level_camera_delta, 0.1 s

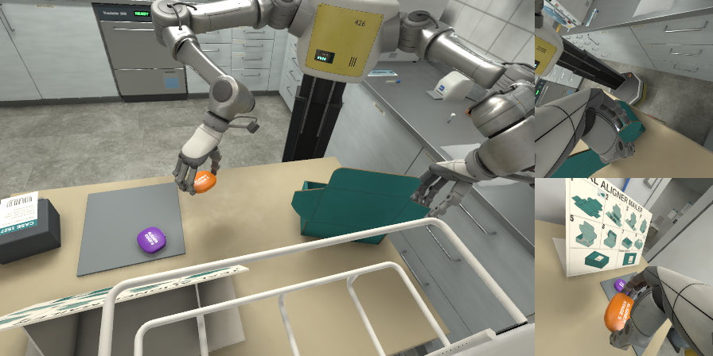R -106 549 499, 0 100 -1, -64 -1 -77, 68, tips 12 8 134, 25 92 135, 7 93 135, -12 87 132. L 449 481 408, -25 92 -30, -10 -33 -94, 34, tips 14 -26 134, 25 -75 136, 7 -76 135, -11 -77 131. Base. Camera 686, 9 72 69, 99 -12 0

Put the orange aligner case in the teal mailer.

R568498501501485499485t500519499i499489499m500493499r500498500 L500500500500500500499t500500500i500500500m500500500r500500500 B500500500
